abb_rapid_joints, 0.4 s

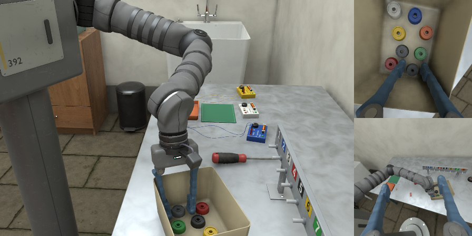R joints 89 40 -25 138 -118 109 15, 348 -62 540, 48 72 -50, 80 -59 -9, 124. L joints 72 23 -90 96 92 -90 -119, 534 17 24, 16 -13 -98, -64 -77 0, 39. Camera 850 -454 558, -50 74 -46, 83 56 -1
T_ROB_R: MoveAbsJ [88.7,39.7,-24.7,137.7,-118.4,108.9,15.0], vmax, fine, tool0;
T_ROB_R: g_MoveTo 124.0;
T_ROB_L: MoveAbsJ [71.7,23.4,-89.7,96.1,91.9,-89.6,-118.7], vmax, fine, tool0;
T_ROB_L: g_MoveTo 39.5;

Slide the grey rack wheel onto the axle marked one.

T_ROB_L: MoveAbsJ [71.4,23.4,-89.5,95.7,92.1,-89.2,-119.3], vmax, fine, tool0;
T_ROB_L: g_MoveTo 0.5;
